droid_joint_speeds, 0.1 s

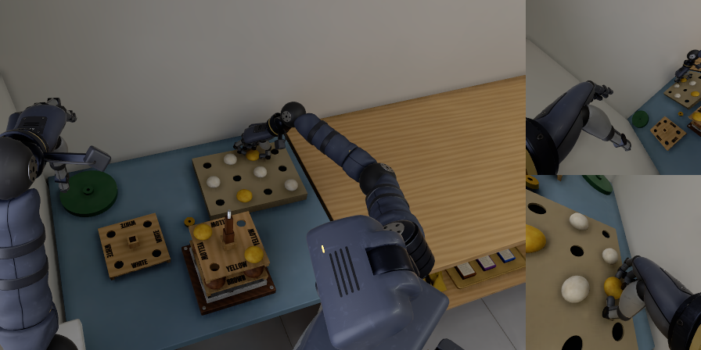R joints 45 52 -32 61 80 -62 -38, 626 -460 26, 1 0 -100, 88 47 1, 23, tips 16 20 106, 17 73 107, 6 44 66, -9 40 59, -21 40 53. L joints 108 26 -34 72 81 -99 4, 549 141 594, 24 -24 -94, -67 67 -34, 96, tips 15 12 123, 21 -106 124, 4 -106 125, -13 -107 122, -28 -104 102. Torso joints 703. Base. Camera -2 390 1199, 36 -53 -77, -78 -63 7

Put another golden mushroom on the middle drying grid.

[0.03, 0.05, 0.01, 0.09, -0.01, -0.06, 0.08, 0.91, 0.000, 0.000, 0.000, 0.000, 0.000, 0.000, 0.000, 0.005, -0.010, 0.000, 0.000, 0.000, 0.000, 0.000, 0.000, 0.00, 0.01, 0.01, 0.02, 0.01, -0.01, 0.01, 0.00, 0.000, 0.000, 0.000, 0.000, 0.000, 0.000, 0.000, 0.000, 0.000, 0.000, 0.000, 0.000, 0.000, 0.000, 0.000, 0.000, 0.000, 0.000, 0.00]
